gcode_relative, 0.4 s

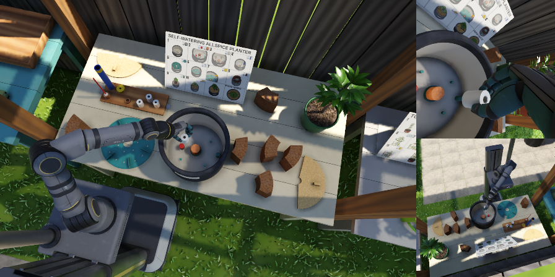R 433 -259 269, -23 -25 -94, 83 -55 -6, 23, tips 12 21 104, 17 56 105, 4 57 105. Base. Camera 128 -434 1395, 27 7 -96, 23 -97 0

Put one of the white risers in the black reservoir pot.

G91 G1 X-29.5 Y-62.8 Z-54.0 A-0.3 B-0.1 C-17.9 S8.3
